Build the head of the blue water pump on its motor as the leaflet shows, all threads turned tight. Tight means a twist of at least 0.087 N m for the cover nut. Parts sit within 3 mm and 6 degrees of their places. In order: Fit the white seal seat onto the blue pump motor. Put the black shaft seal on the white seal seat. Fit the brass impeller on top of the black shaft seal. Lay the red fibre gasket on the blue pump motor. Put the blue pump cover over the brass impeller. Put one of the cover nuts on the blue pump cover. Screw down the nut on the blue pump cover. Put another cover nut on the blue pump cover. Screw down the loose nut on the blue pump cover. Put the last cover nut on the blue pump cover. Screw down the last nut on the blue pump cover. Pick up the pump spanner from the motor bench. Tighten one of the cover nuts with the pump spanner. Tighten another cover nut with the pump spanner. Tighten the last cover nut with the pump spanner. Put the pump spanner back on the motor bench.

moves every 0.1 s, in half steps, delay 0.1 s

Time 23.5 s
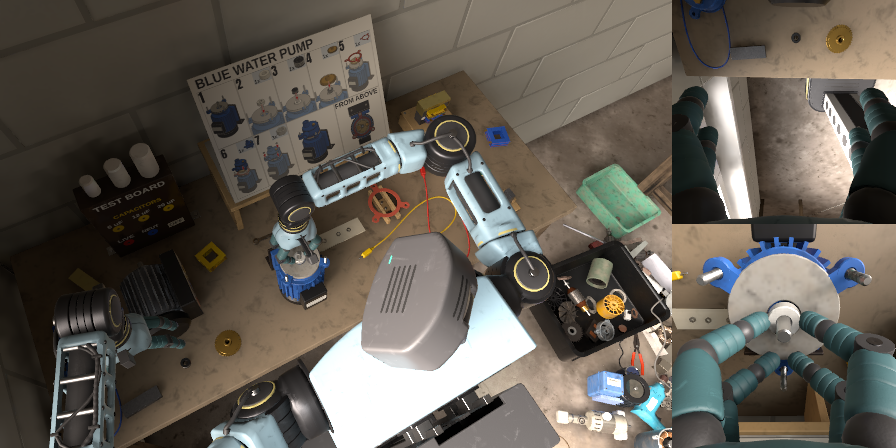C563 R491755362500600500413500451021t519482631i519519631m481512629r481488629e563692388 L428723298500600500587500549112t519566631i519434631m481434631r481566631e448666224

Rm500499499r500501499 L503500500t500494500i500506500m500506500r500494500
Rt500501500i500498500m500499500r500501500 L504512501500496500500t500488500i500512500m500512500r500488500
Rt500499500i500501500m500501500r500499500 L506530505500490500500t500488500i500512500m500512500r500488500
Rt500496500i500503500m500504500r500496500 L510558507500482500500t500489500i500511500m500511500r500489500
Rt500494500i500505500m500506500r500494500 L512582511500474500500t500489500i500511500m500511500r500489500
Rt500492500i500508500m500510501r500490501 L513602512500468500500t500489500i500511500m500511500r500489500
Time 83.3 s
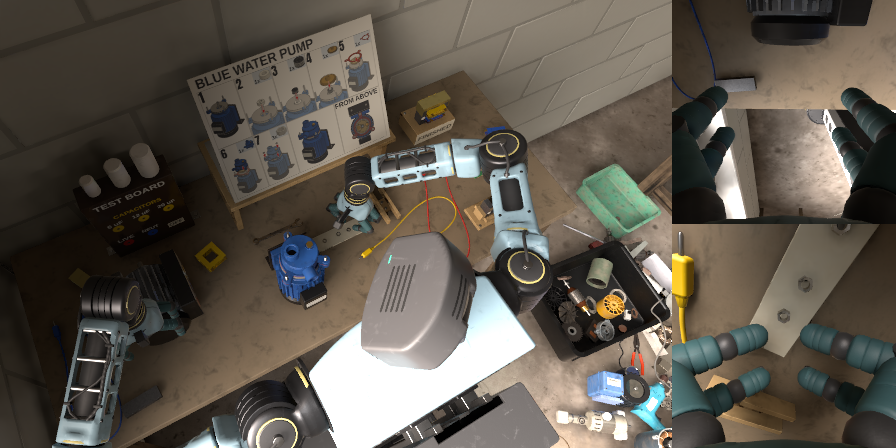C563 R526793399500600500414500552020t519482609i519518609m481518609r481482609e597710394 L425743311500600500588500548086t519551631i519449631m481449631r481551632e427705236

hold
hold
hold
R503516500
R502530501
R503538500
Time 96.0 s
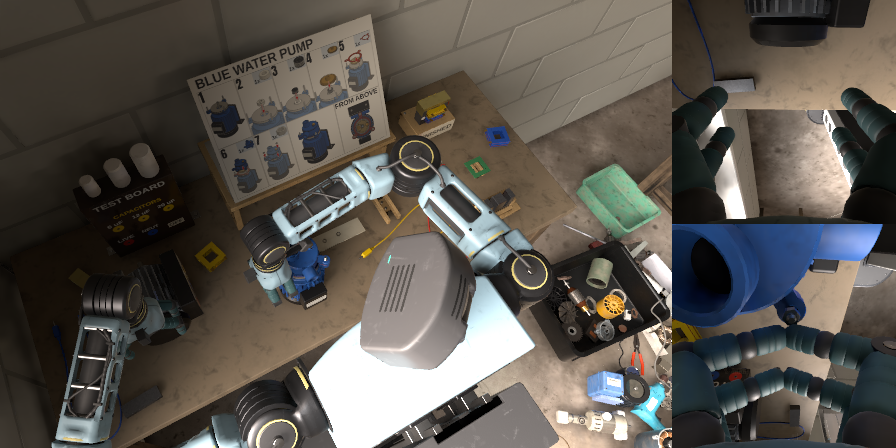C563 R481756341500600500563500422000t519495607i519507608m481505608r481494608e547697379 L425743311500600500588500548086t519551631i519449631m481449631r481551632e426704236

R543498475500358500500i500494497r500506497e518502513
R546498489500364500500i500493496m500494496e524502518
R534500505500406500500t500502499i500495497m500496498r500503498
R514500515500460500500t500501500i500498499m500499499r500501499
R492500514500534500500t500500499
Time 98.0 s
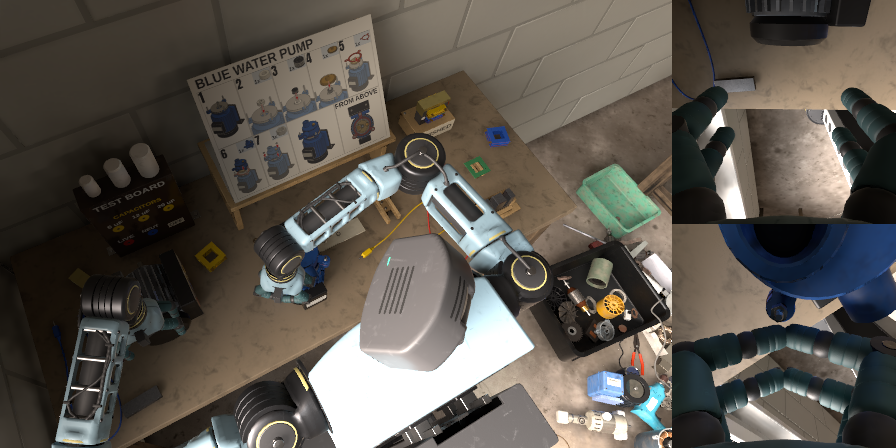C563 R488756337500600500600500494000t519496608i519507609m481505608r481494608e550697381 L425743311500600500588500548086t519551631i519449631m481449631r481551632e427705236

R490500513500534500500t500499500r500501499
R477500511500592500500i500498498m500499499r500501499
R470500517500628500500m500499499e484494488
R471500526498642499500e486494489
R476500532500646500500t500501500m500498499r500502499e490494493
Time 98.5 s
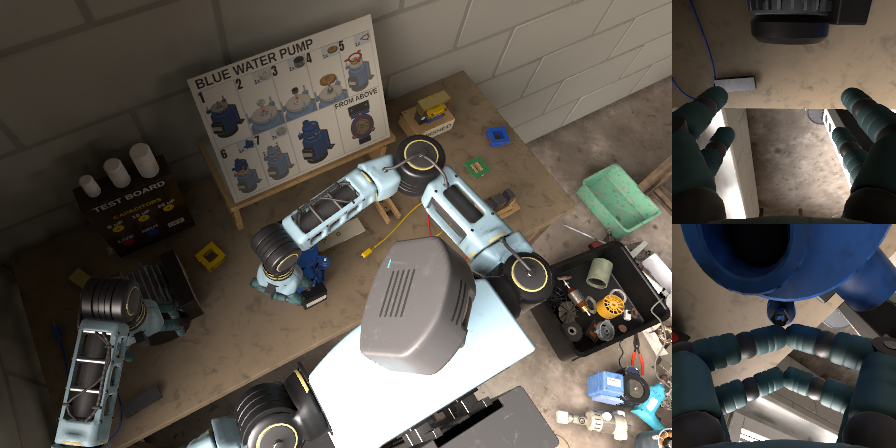C563 R484756339500600500583500445000t519495608i519508609m481506609r481493608e549697380 L425743310500600500588500548086t519551631i519449631m481449631r481551632e426704236

R485500536500640500500t500502499i500495496m500496497r500505497e497498498
R489500529500598500500t500502498m500495496r500505496e494500495
R489500514500544500500i500494495m500495496r500505496e489502492
R496500492500470503500t500503498i500493495e487502490
R507500473499412502500m500495497r500505497e489504492
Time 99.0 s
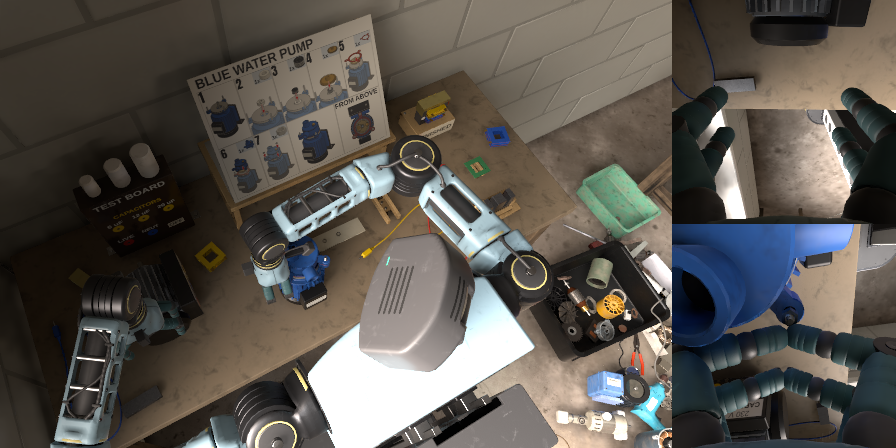C563 R480756343501600500541500409000t519496607i519507608m481506608r481494607e548697379 L425743311500600500588500548086t519551631i519449631m481449631r481551632e426704236

R523500462499374502500t500503499i500493496e498502499
R535498463500360500500m500494497e508500506
R543498475500356500500
R547498487500364500500
R535500496500406500500t500502499i500496497m500497497r500503498
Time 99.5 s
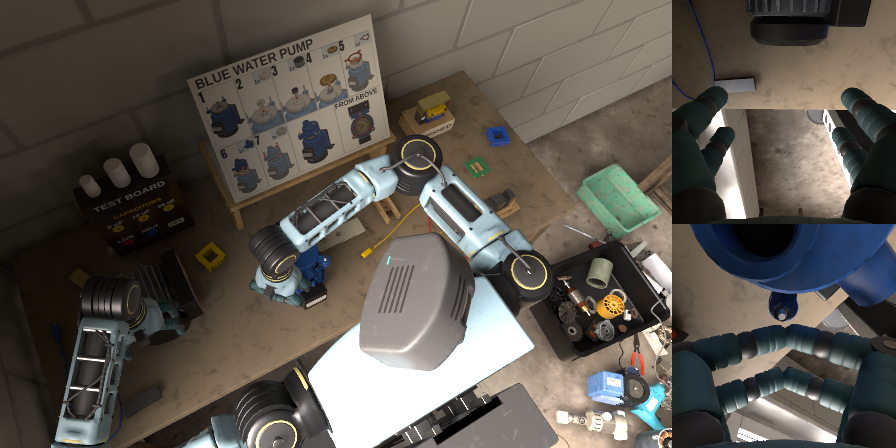C563 R486756337500600500597500476000t519496608i519507609m481505608r481494608e549697380 L425743311500600500588500548086t519551631i519449631m481449631r481551632e427705236

R520500500500452500500t500500501i500498498m500499499r500501499
Rt500500501
Rt500500499i500498498m500499499r500501499
Rt500500499
hold
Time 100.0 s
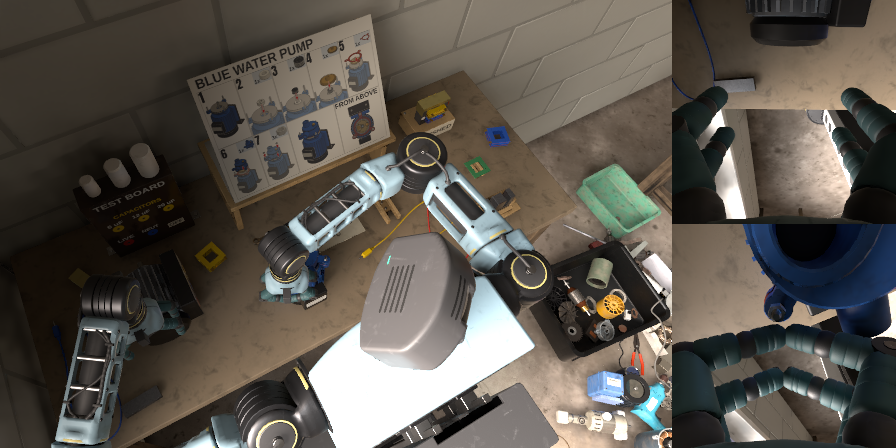C563 R489756337500600500600500507000t519495608i519508609m481506609r481493608e551698382 L425743311500600500588500548086t519551631i519449631m481449631r481551632e427705236

R501500506
R498500513499508502500
R486500512499548502500
R477500511500596500500e487496490
R471500516500630500500t500502499i500496497m500497497r500503497e484494488
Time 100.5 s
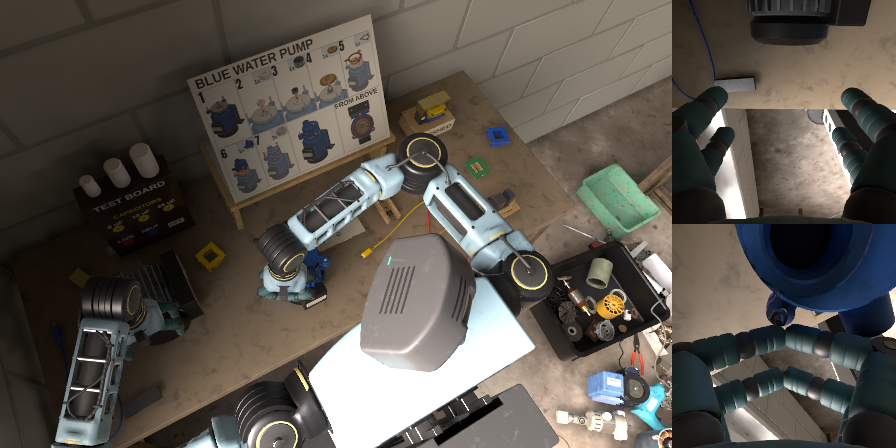C563 R487756338500600500598500483000t519495608i519507609m481506609r481493608e550698381 L425743310500600501588500548086t519551631i519449631m481449631r481551632e427705236

R471500523500642500500i500497498m500497498r500503498e486494489
R477500531500644500500t500501500i500498498m500498498r500502499e492496494
R485500534500636500500t500501499i500496496m500496497r500504497e497496498
R488500526500596500500i500495496r500505497e500496497
R489498512499544502500t500502499i500494496m500495497e490500493
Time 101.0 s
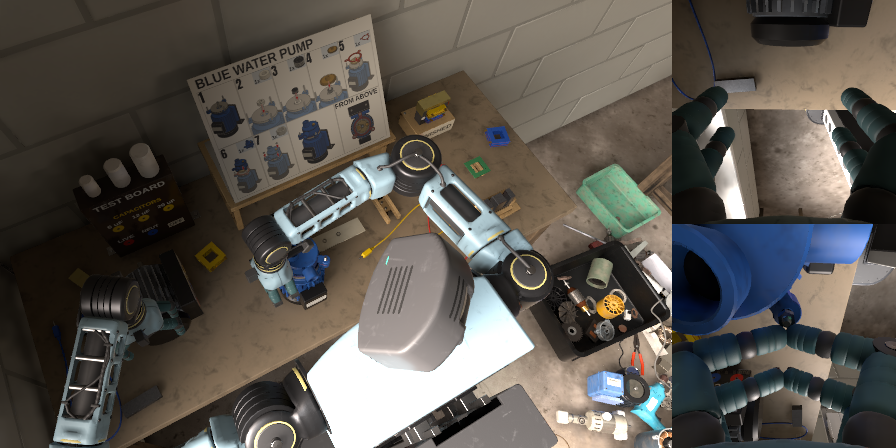C563 R481756342500600500545500411000t519495608i519508609m481506608r481493608e548697380 L425743311500600500588500548086t519551631i519449631m481449631r481551632e426704236

R497498490499470502500i500493496e487504490
R507498473499410502500t500503499r500505497e490500493
R523502462502372501500e497504498
R535498463502360501500i500494496m500495496e508500506
R545498473500358500500e519502514
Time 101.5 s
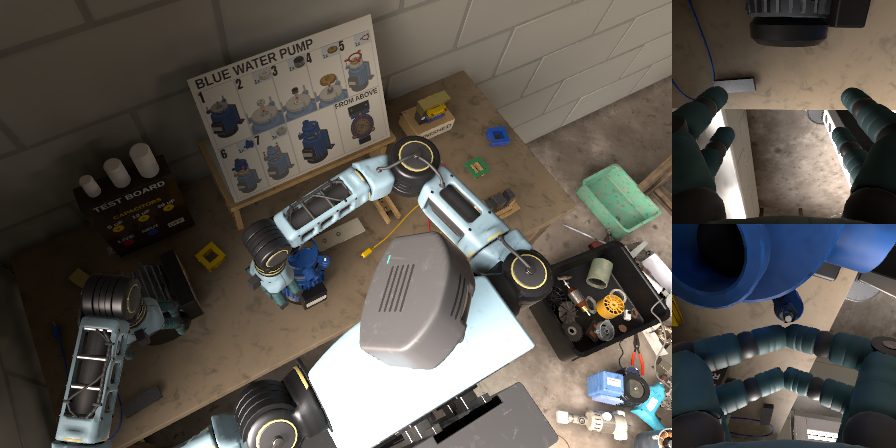C563 R482756339500600500578500437000t519495608i519507609m481505608r481494608e547697379 L425743311500600500588500548086t519551631i519449631m481449631r481551632e427705236

R548498489500364500500m500494496
R534500505500404500500t500502499i500496497m500497498r500503498
R514500515500458500500t500501500i500498499m500499500r500501500
R492500514498534499500t500500499
R477500511498592499500t500499500i500498498m500499499r500501499
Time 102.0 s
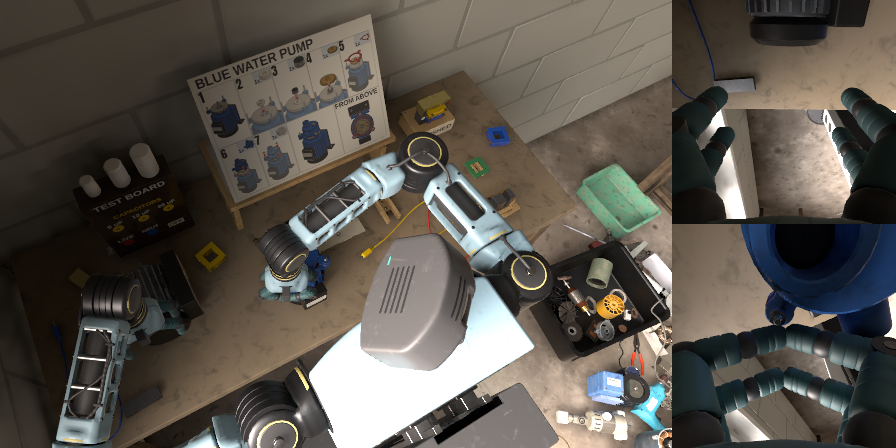C563 R488756338500600500600500499000t519495608i519507609m481506609r481493609e551698382 L425743311500600500588500548086t519551631i519449631m481449631r481551632e427705236

R470500517500630500500i500498498e486492489
R471500523500642500500
R477500531500646500500t500501500m500498498r500502498
R485500534500638500500t500502498i500495496m500495496r500504496
R489500524500598500500t500504498i500494496r500505497
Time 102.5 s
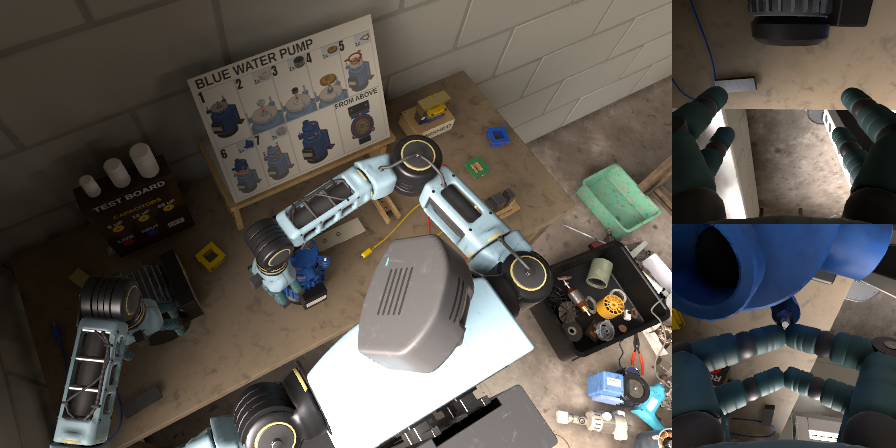C563 R482756341500600500561500421000t519494608i519508609m481506608r481493608e549697380 L425743311500600500588500548086t519551631i519449631m481449631r481551632e426704236

R489500512500544500500r500505497
R496500492500470500500i500493495m500495497e486500489
R507500473499412502500r500505497e489500492
R522500464500374503500i500493496e498500499
R535500463500360503500t500503499m500494497e508502506
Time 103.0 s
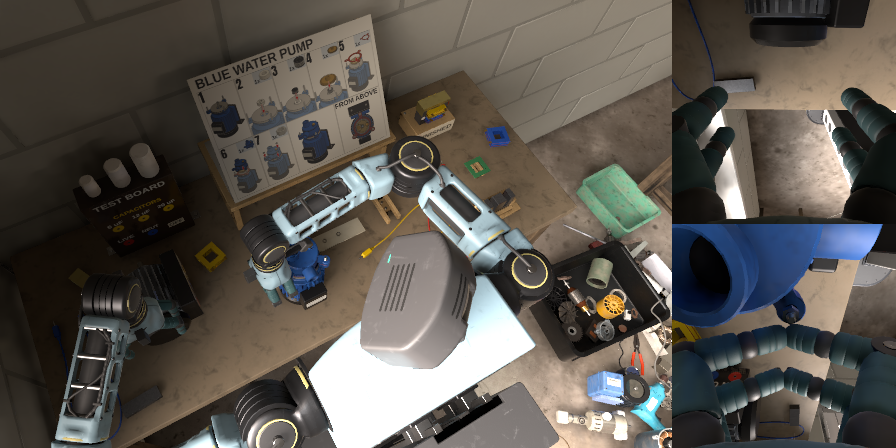C563 R481756341500600499562499422000t519496608i519507609m481505608r481494608e547697379 L425743311500600500588500548086t519551631i519449631m481449631r481551632e427704236

R543498475502358501500i500493496r500506497e518500513
R547498487500366500500t500504498
R534498505500406500500i500493495m500494496
R515500514500458500500t500501500i500498498m500499499r500501499
R492500514500532500500
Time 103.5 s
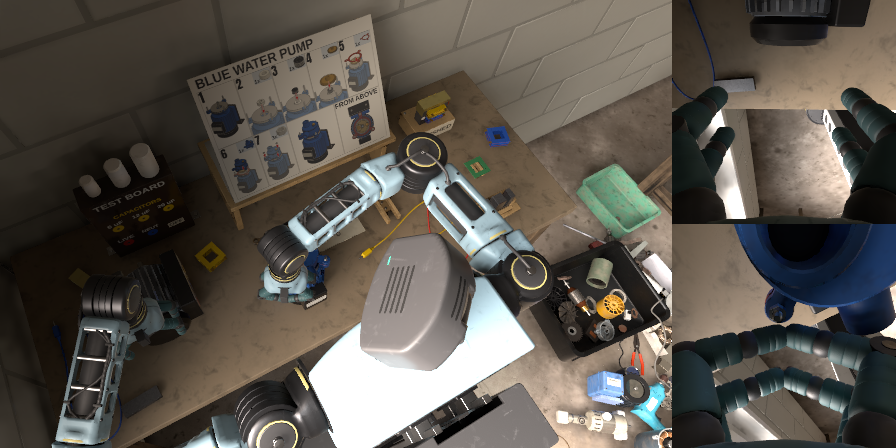C563 R488756338499600500600501503000t519496608i519507609m481505609r481494608e551698382 L425743311500600500588500548086t519551631i519449631m481449631r481551632e427705236

R477500511498592499500t500500499
R470500517498630499500e484494488
R471500523498642499500t500501498i500495496m500497497r500503497
R477500531500646500500t500503498i500494495m500495496r500505496
R485500534500638500500t500502498m500495496
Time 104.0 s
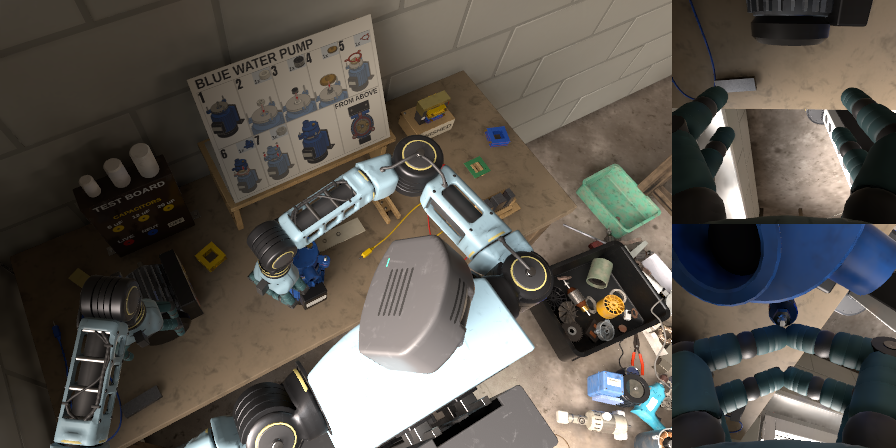C563 R483756340500600499577500436000t519495608i519507609m481506609r481493608e549698380 L425743311500600500588500548086t519551631i519449631m481449631r481551632e426705236

R487500528500598500500
R489500514500544500500i500495496
R496500492500470500500e486498489
R507500473502412501500i500494496e487498490
R523498462502374501500t500502499i500494496m500495496r500505497e495500496
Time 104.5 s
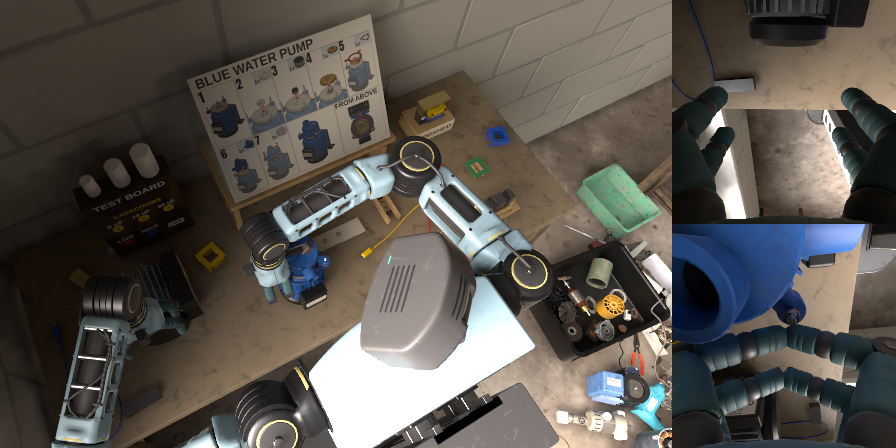C563 R480756343500600499547499412000t519495607i519507608m481505608r481494608e548698379 L426743311500600500588500548086t519551631i519449631m481449631r481551632e426704236

R535498463500360503500t500503499i500494496e508502506
R543498475499358502500i500494496e518500513
R548498489500366500500r500505497
R534500505500406500500t500502499i500496497m500497498r500503498
R515500514500458500500t500500501i500498499m500499500r500501500
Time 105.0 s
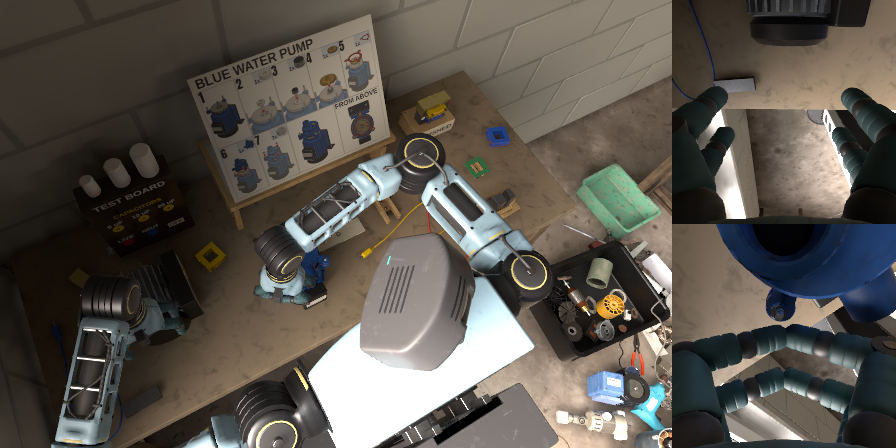C563 R488756337500600500600500494000t519496608i519507609m481505608r481494608e550698381 L425743311500600500588500548086t519551631i519449631m481449631r481551632e427705236

R490500513498532499500t500499500m500499499
R477500511498592499500i500498498m500499499r500501499
R471500516498630499500i500498498r500501499
R471500523500642500500t500501499i500496497m500497497r500503497e484494488
R477500531501646498500i500497498m500498498r500502498e489492492
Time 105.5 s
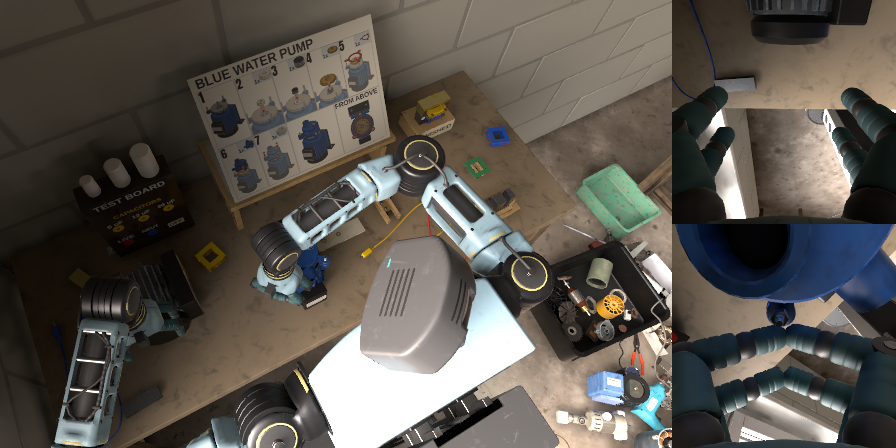C563 R485756339500600499589500454000t519495608i519508609m481506609r481493608e550699381 L425743310500600500588500548086t519551631i519449631m481449631r481551632e426705236

R484500535501638498500t500501499i500495496m500496497r500504497e494492495
R489500529500598500500t500502499m500495497r500504497e494498495
R489498514499544502500e489500492
R496498492500470503500i500494496e487504490
R506498472500412503500t500502499m500495497r500505497e489504492
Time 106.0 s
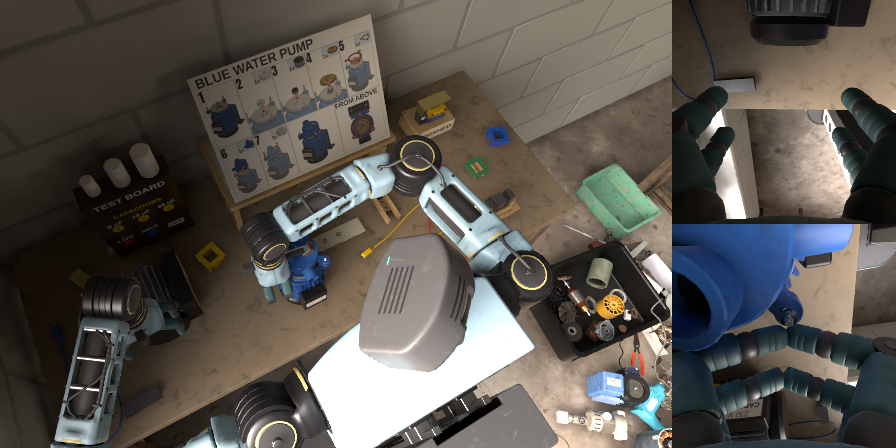C563 R480756343500600499536499407000t519496607i519508609m481505608r481494608e548697380 L425743311500600500588500548086t519551631i519449631m481449631r481551632e426704236

R523500462502374501500i500494496e497502498
R535500463500360500500t500503499i500494496e506502505
R545498476500356500500e518500513
R547498487500364500500i500493496
R535500496500406500500t500503498m500494496r500506497
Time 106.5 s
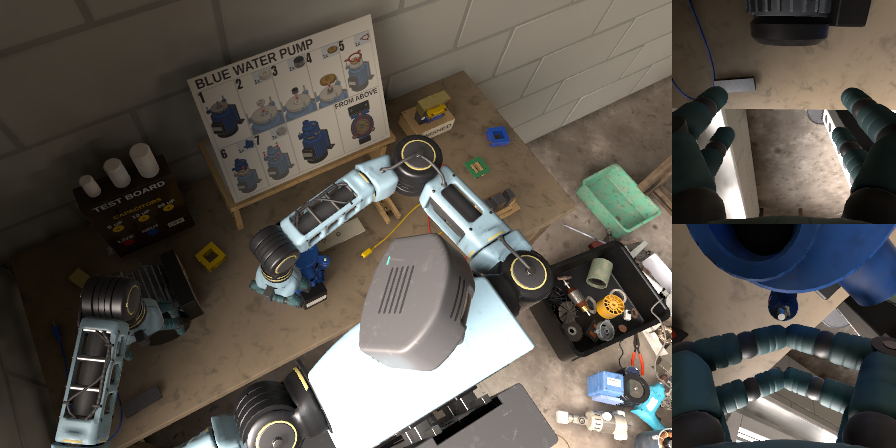C563 R486756337500600500597500476000t519496608i519507609m481505608r481494608e549698380 L425743311500600500588500548086t519551631i519449631m481449631r481551632e427705236

R520500500500452500500t500501500i500498499m500499499r500501500
Rt500501500
Rt500500499m500499499r500501499
Rt500500499i500498498
hold
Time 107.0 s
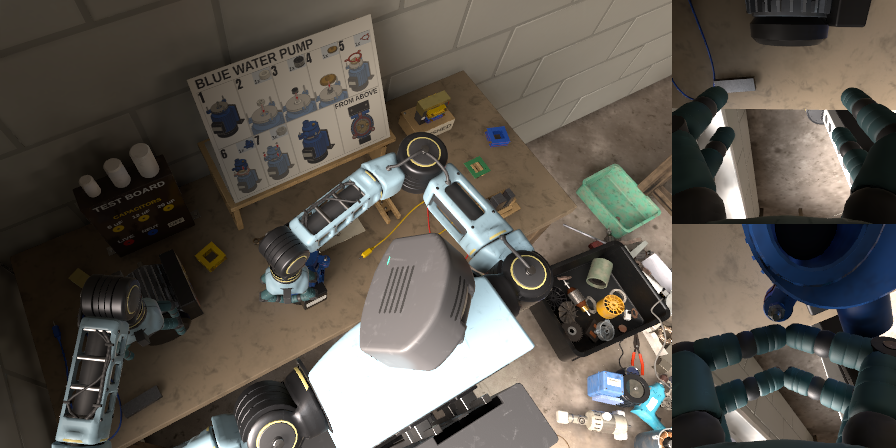C563 R489756337500600500600500507000t519495608i519507609m481506609r481493609e551698382 L425743311500600500588500548086t519551631i519449631m481449631r481551632e427705236

R500500507r500501499
R498500513500508500500
R486500512500548500500
R477500511500596500500
R471500516500630500500t500502499i500496497m500496498r500503498e484494488
R472500524500642500500t500503498i500494495m500495496r500505496e486494489
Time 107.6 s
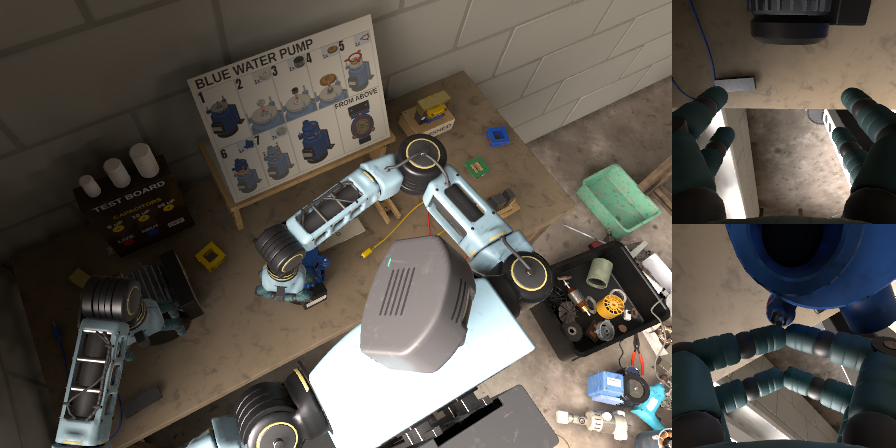C563 R487756338500600500598500483000t519495608i519507609m481506609r481493608e550699381 L425743310500600501588500548086t519551631i519449631m481449631r481551632e426705236

R479500529500644500500m500495496e490494493
R486500532500638500500t500502498e495496496
R488500526500598500500i500496496e494498495
R490500513500542500500i500495496e489500492
R496498492499468502500i500494496r500505497e487504490
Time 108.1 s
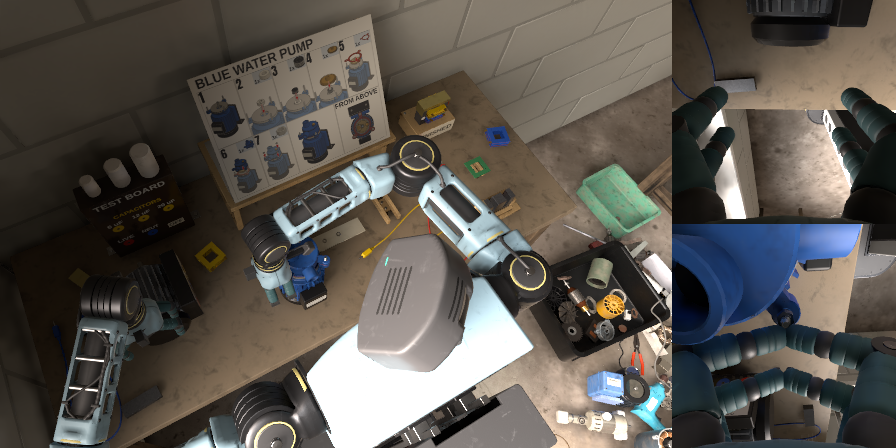C563 R481757343501600500539499408000t519495607i519507608m481505608r481494608e548697380 L425743311500600500588500548086t519551631i519449631m481449631r481551632e426704236

R506498472500410503500t500503499m500495497e489504492
R520498463500374503500i500494496e497502498
R535500463500360503500e508500506
R546500475500356500500i500494496r500506497
R548498489500364500500i500493496
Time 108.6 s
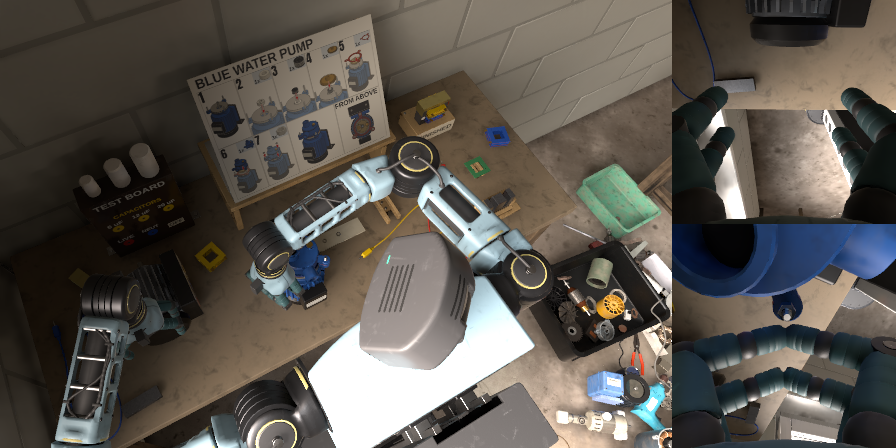C563 R484757338500600500589500455000t519496608i519507608m481505608r481494608e549698380 L425743311500600500588500548086t519551631i519449631m481449631r481551632e427705236

R534498505500404500500t500502499i500496497m500497498r500503498
R514500515500460500500t500500501i500498499m500499499r500501499
R492500514498534499500t500500501
R477500511500592500500t500499500i500498499m500499499r500501499e487494490
R471500516500628500500t500501498i500496496m500497497r500503497e484494488
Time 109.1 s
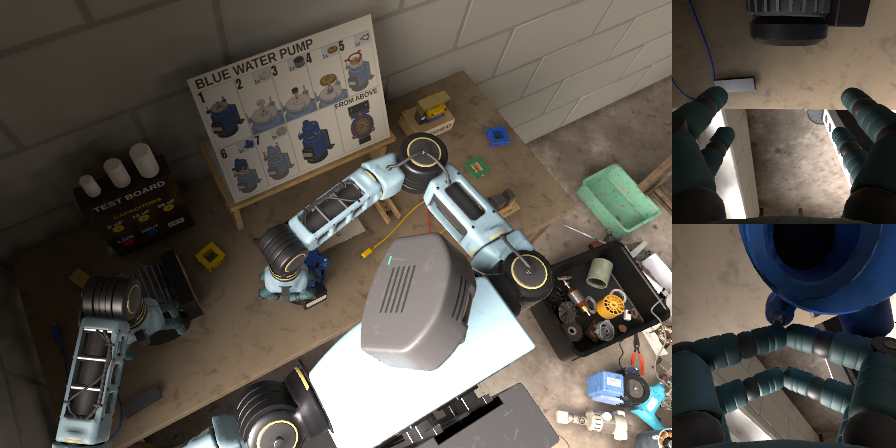C563 R487756338500600500600500491000t519495608i519508609m481506609r481493608e550699381 L425743310500600501588500548086t519551631i519449631m481449631r481551632e427705236

R471502523500642500500t500502498i500494495m500495496r500505496e486496489
R477500531498646499500i500496496m500496497r500503497e490498493
R485500534500640500500i500495496m500496497r500504497e495496496
R488500526500598500500e494498495
R490500513500544500500e489500492
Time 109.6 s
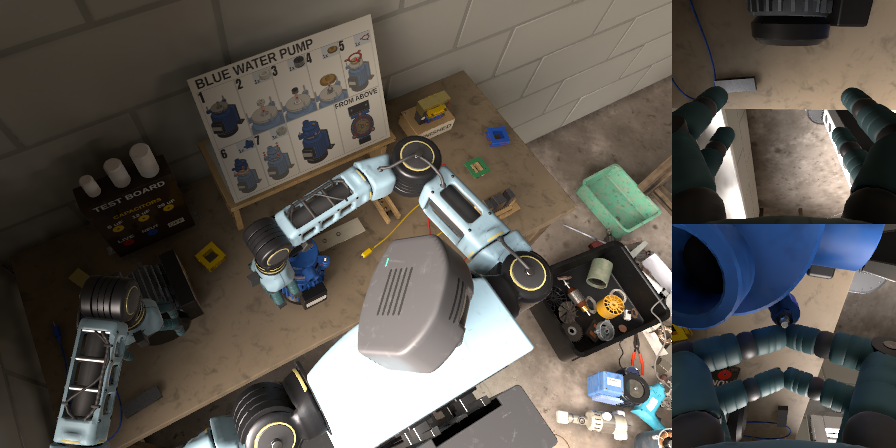C563 R481757342500600500553499415000t519495607i519507608m481506608r481494608e548698380 L425743311500600500588500548086t519551631i519449631m481449631r481551632e426704236

R496500492500470500500t500502499i500494496m500495497r500505497e486502489
R507498473499410502500t500503499e490502493 Le499502502
R520498463500374503500i500494496e498502499
R535498463500360503500i500494496r500505497e508504506
R543498475500358503500t500503498m500495497e518500513
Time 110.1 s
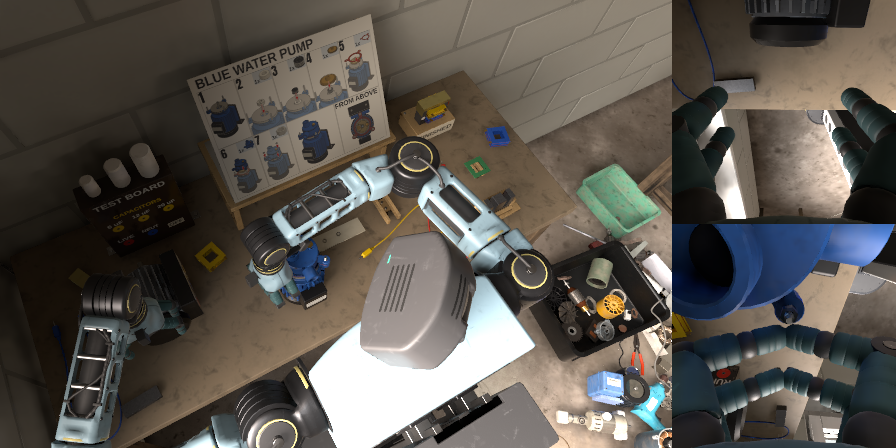C563 R481757340500600499570499429000t519495608i519507608m481505608r481494608e547698379 L425743311500600500588500548086t519551631i519449631m481449631r481551632e427705236

R548500489500364500500m500494497
R534500505500406500500t500502499i500496497m500497498r500503498
R514500515500460500500t500500501i500498499m500499499r500501500
R492500514498534499500t500500501
R477500511500592497500t500499500i500498499m500499499r500501499
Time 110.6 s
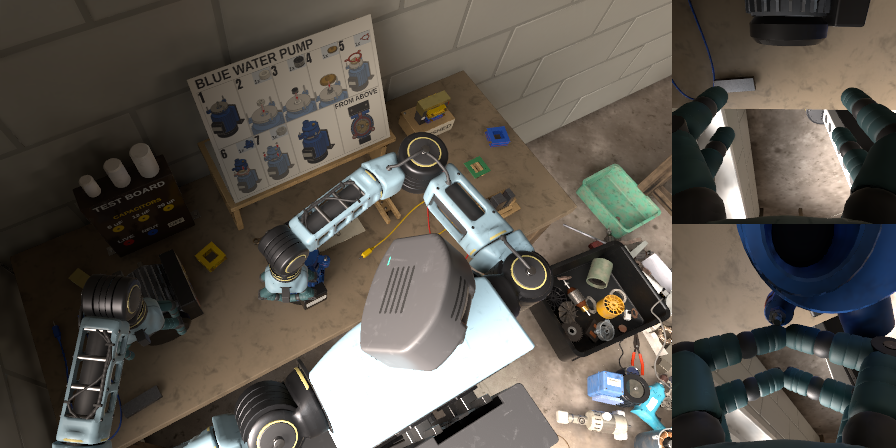C563 R488757338499600500600501504000t519495608i519507609m481506609r481494608e551698382 L425743311500600500588500548086t519551631i519449631m481449631r481551632e426705236

R471502516500628497500t500501498i500496496m500497497r500503497
R471502523500642500500t500503498i500494495m500495496r500505496e486494489
R477500531500646500500t500501499i500496496m500496497r500503497e492494494
R485498534500640500500t500501499i500495496m500495497r500504497e497492498
R488500526500598500500m500496497
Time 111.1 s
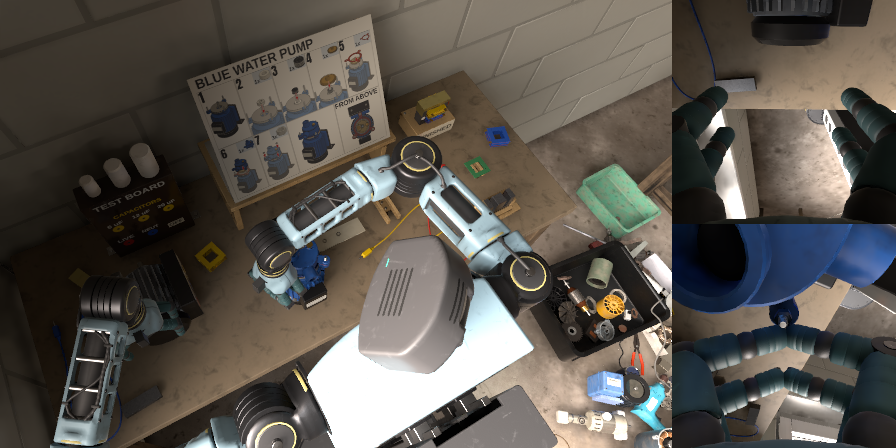C563 R482757340500600500569499428000t519496607i519507608m481506608r481494608e549698380 L425743311500600500588500548086t519551631i519449631m481449631r481551632e426704237

R489500514500544500500
R496500492502470501500
R507500473500410503500t500502499i500494496m500495497
R521498461500374503500t500503499r500505497e498504499
R535498463499360502500e508498506
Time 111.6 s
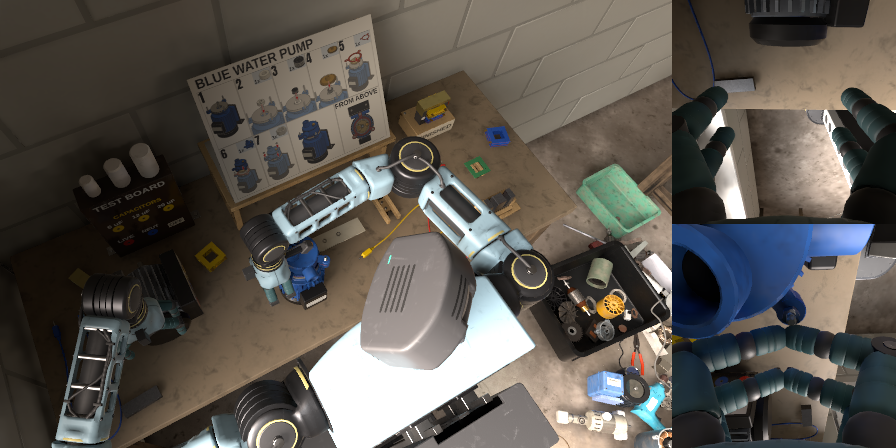C563 R480757342500600500554500416000t519495607i519507608m481505608r481494608e547698379 L425743311500600500588500548086t519551631i519449631m481449631r481551632e427704236

R545498476500358500500i500494497
R548500489500364500500
R534500505500406500500t500502499i500496497m500497498r500503498
R514500515500460500500t500501500i500499499m500499500r500501500
R490500513500534500500t500501500
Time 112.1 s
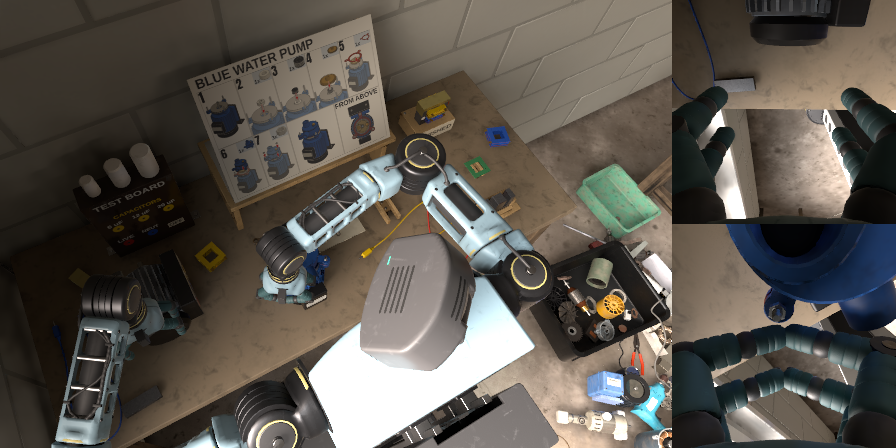C563 R488757337500600500600500500000t519495608i519507609m481505608r481494608e551699382 L425743311500600500588500548086t519551631i519449631m481449631r481551632e427705236

R477500511500592500500t500499500m500499499r500501499e487494490
R471500516500628500500t500501499i500496497m500497497r500503497e484494488
R471500523500642500500t500502498i500494495m500495495r500505496e486494489
R477500531498646499500t500501499i500496496m500497497r500503497e490496493
R484500535498640499500t500501499i500495496m500496497r500504497
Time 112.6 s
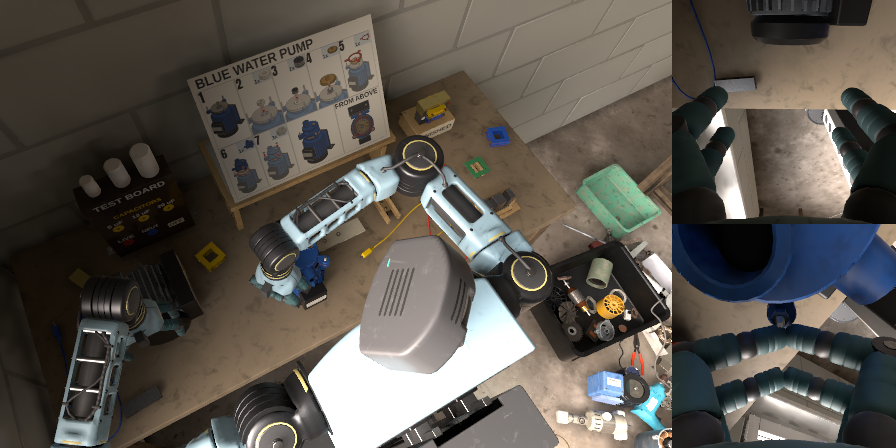C563 R484757339500600500583500445000t519496607i519507609m481506608r481494608e549698380 L425743310500600500588500548086t519551631i519449631m481449631r481551632e426704236

R489500529500598500500t500500499i500497497m500498498r500502498
R489500514500544500500t500501499i500496496m500496497r500504497
R497500490502470501500i500494496
R506500472500410503500t500502499m500495497
R520498463500374503500t500503499r500505497e497500498
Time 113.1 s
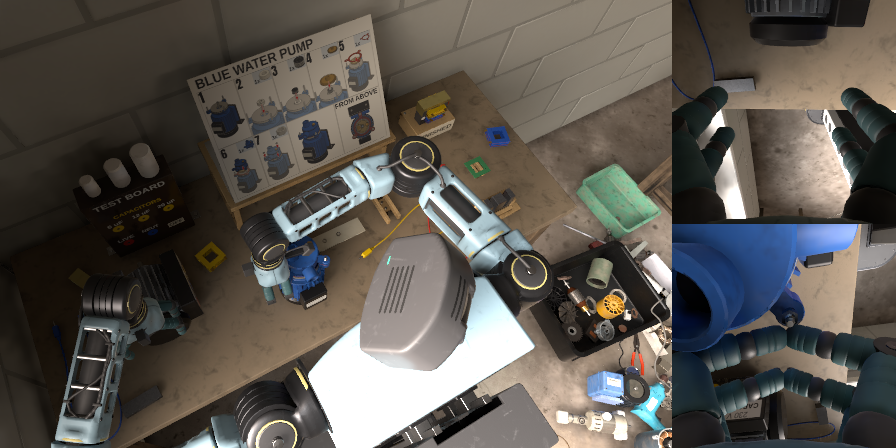C563 R480757343500600500540499408000t519495607i519507608m481506608r481494607e548698379 L426743311500600500588500548086t519551631i519449631m481449631r481551632e426704236

R535498463499360502500i500494497e508496506
R545498476500358500500m500495497
R550498487500364500500
R535500496500406500500t500502499i500496497m500497498r500503498
R518500499500452500500t500500501i500499499m500499500r500501500
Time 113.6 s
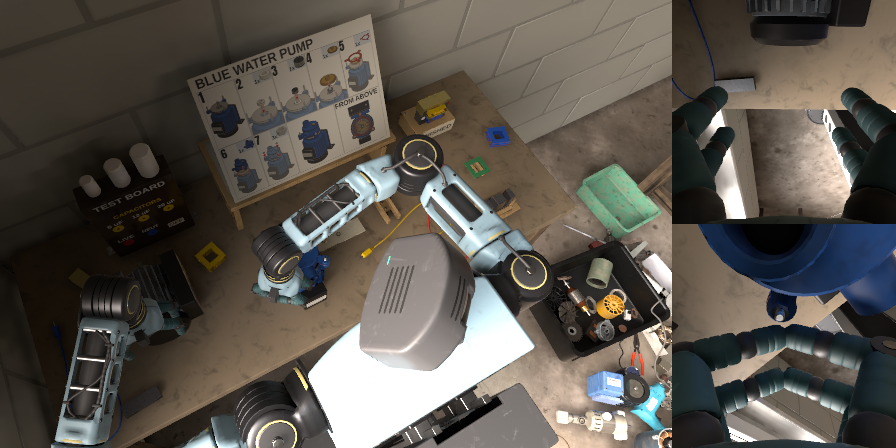C563 R487757337500600500599500485000t519495608i519507609m481505608r481494608e550698381 L425743311500600500588500548086t519551631i519449631m481449631r481551632e427705236

Rt500500501
Rt500500499r500501500
Rt500500499m500499499r500501499
R504498501500500500500
R503498510
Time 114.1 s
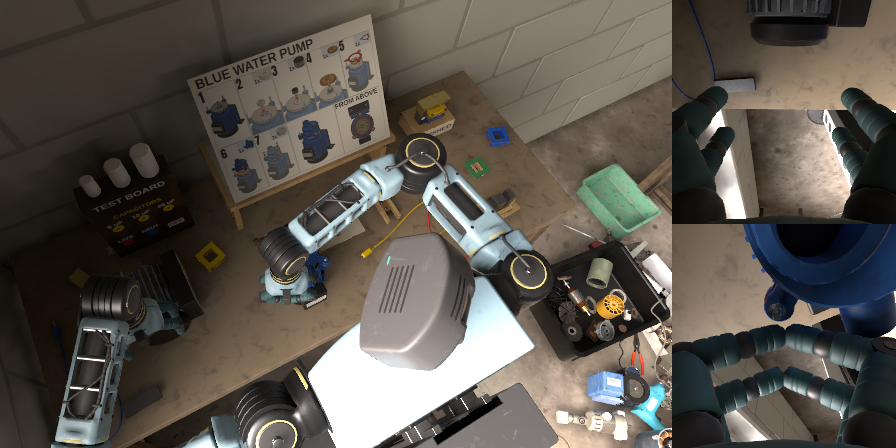C563 R489757337500600500600500506000t519494608i519508609m481506609r481493609e551699382 L425743311500600500588500548086t519551631i519449631m481449631r481551632e427705236

R498498516500508500500
R486500515500548500500
R476500512500594500500t500501500e487496490
R470500517500628500500t500502499i500496497m500497497r500503498e484494488
R472500524500642500500t500504498i500494496m500495496r500505496e484494488
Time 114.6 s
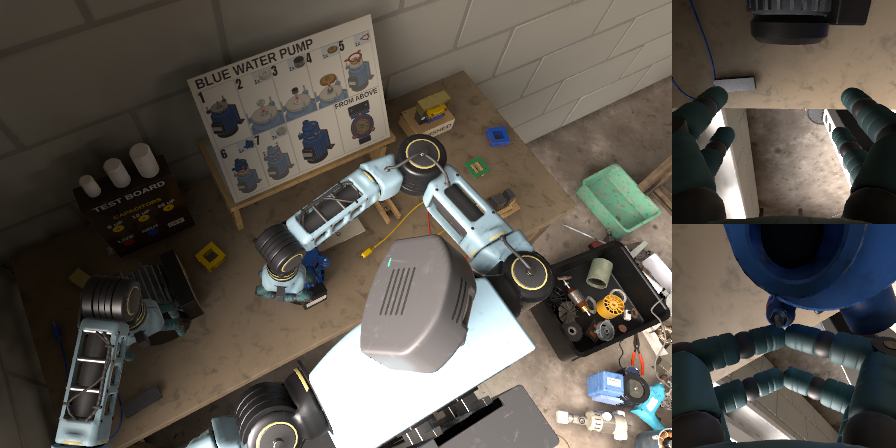C563 R486757338500600500596500473000t519494608i519507609m481506609r481493608e550698381 L425743310500600501588500548086t519551631i519449631m481449631r481551632e427704236

R479500532500646500500t500503498e490496493
R487500535500638500500t500502498i500495496e497496498
R491498526500596500500i500494496
R490500513502542501500t500503498m500495497r500505497
R498500493502468501500
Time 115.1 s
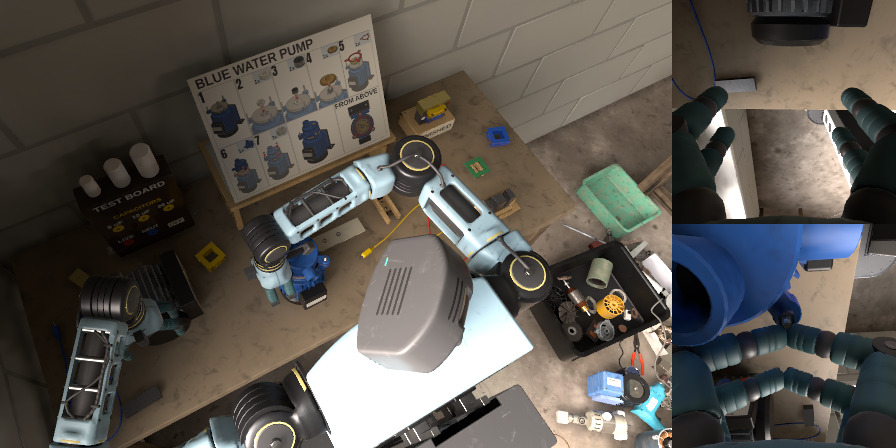C563 R481757343500600500539499408000t519495608i519508609m481506608r481494607e549697380 L425743311500600500588500548086t519551631i519449631m481449631r481551632e426704236

R507500473500410500500i500493495
R522500464500372500500e498504499
R535498463499360502500e508498506
R545498476499358502500t500504499i500493496m500494497r500506497
R548498489500364500500
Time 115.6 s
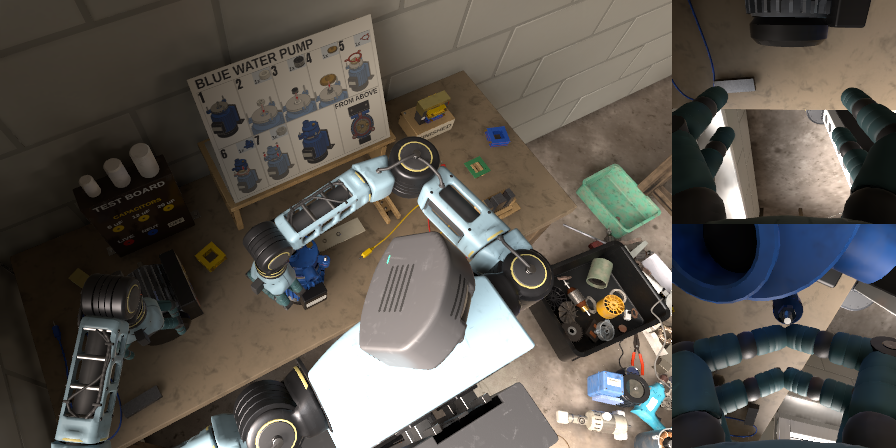C563 R483757339500600500584500446000t519496608i519507609m481505608r481494608e548698379 L425743311500600500588500548086t519551631i519449631m481449631r481551632e427705236

R535500503500404500500t500504498
R514500515500460500500t500501499i500497498m500499499r500501499
R490500513500534500500t500500499i500498498
R476500512500592500500e487494490
R470500517500628500500
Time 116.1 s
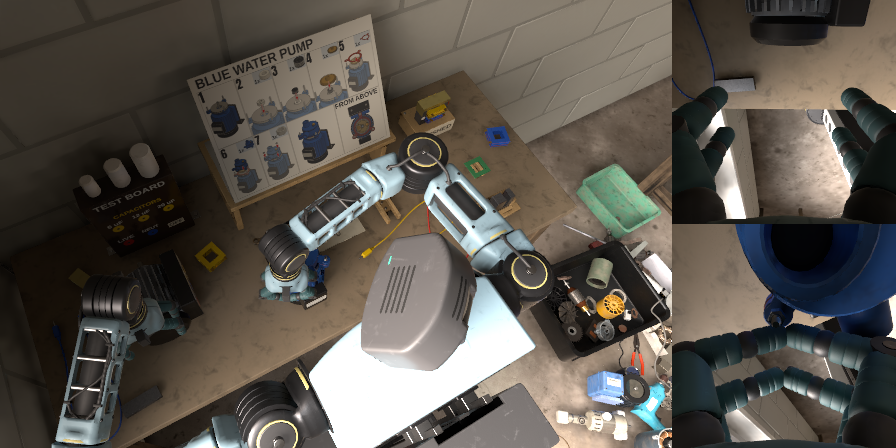C563 R488757338500600500600500499000t519495608i519507610m481506609r481493609e551699382 L425743311500600500588500548086t519551631i519449631m481449631r481551632e427705236

R469500525500642500500i500498498
R476500532500646500500i500497497m500498498r500502498
R485500536500640500500t500501498i500495495m500496496r500504496e495496496
R489500529500600500500i500494495m500495496r500505496
R489500514500544500500
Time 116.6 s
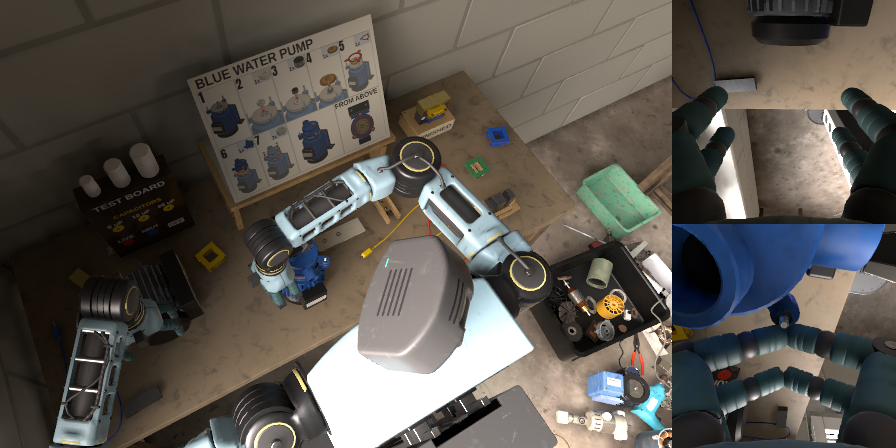C563 R481757342500600500553500415000t519495608i519508609m481506608r481493608e548698380 L425743311500600500588500548086t519551631i519449631m481449631r481551632e426704236

R496498492499470502500t500502499
R507498473499410502500i500493496r500505497
R523498462499374502500t500503499m500495497e498500499
R535500463500360500500e506498505
R545500476502358501500i500494496r500505497e518498513
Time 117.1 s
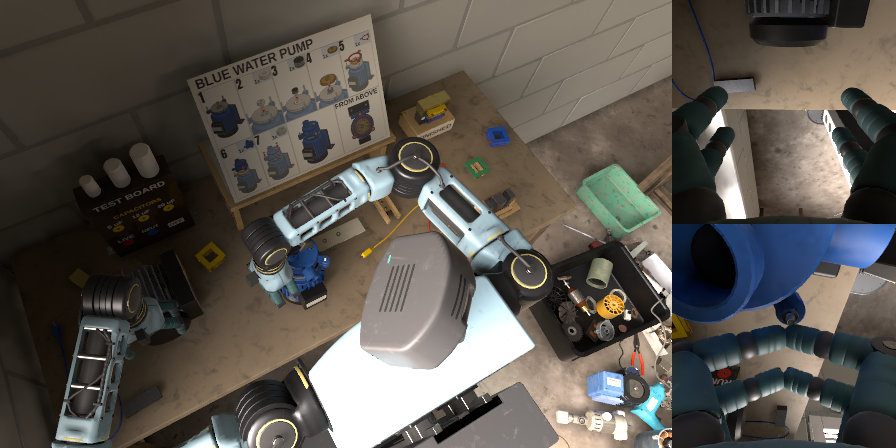C563 R481757340500600500570500429000t519495607i519507608m481505608r481494608e547698379 L425743311500600500588500548086t519551631i519449631m481449631r481551632e427705236

R548500489500364500500e524502518
R534500505500404500500t500502499i500496497m500497498r500503498
R514498515500458500500t500500501i500498499m500499500r500501500
R490500513500534500500m500499499
R477500511500594500500t500499500i500499499r500500499
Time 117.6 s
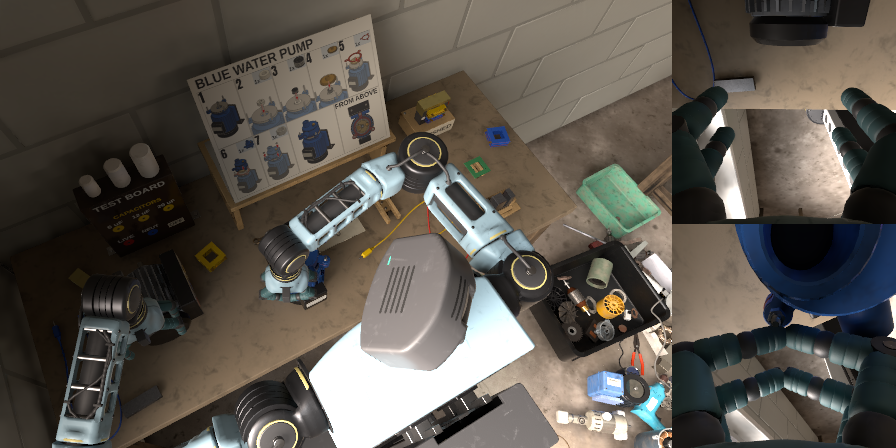C563 R489757338500600500600500505000t519495608i519507609m481505608r481494608e551698382 L425743311500600500588500548086t519551631i519449631m481449631r481551632e427705236

R470500517500630500500t500500499i500498498m500498498r500502498
R469500525498642499500t500498500i500500499m500500499r500500499e486496489
R476500532500646500500t500499500i500499498m500499499r500501499e490496493
R485500536500638500500t500500499i500496496m500497497r500503497e497494498
R489500529500598500500t500502498i500495496m500496496r500504496e495500496
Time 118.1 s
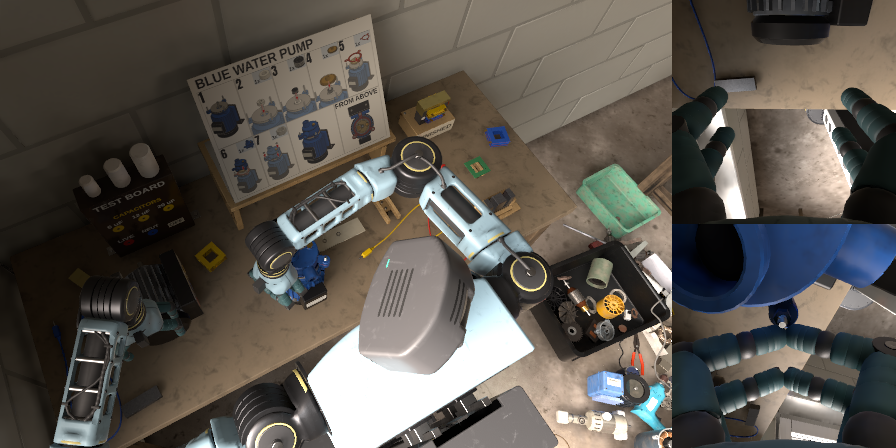C563 R482757340500600500569500428000t519495608i519508609m481506608r481493608e548698380 L425743310500600500588500548086t519551631i519449631m481449631r481551632e426704236

R489500514500544500500i500494496m500495497r500505497e489500492
R496500492499470502500t500503498e487502490
R507500473499410502500i500493496e489504492
R522500464499374502500t500503499i500493496m500495497e498504499
R535498463502360501500r500505497e506500505
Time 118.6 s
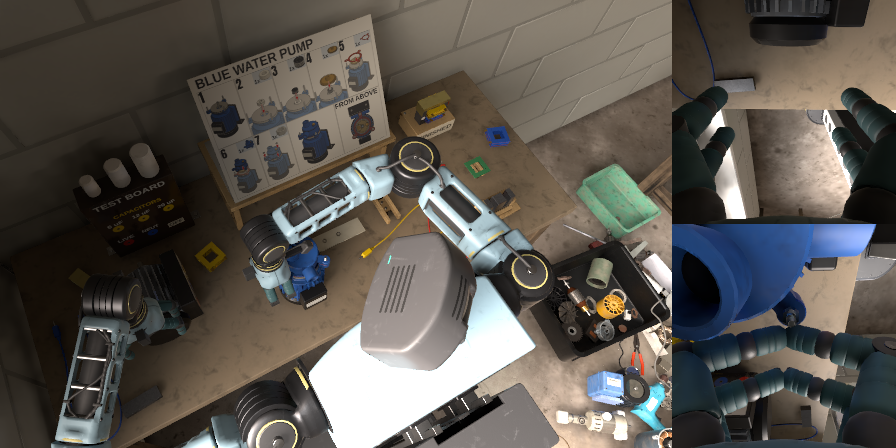C563 R481757342500600500555499416000t519495607i519507608m481505608r481494607e547698379 L425743311500600500588500548086t519551631i519449631m481449631r481551632e427704236

R545498476502358501500e519500514
R548498489500364500500e526500519
R534500505498406499500e521502515
R514500515498460499500t500501501i500498499m500499500r500501500e513502510
R490500513500534500500t500500501
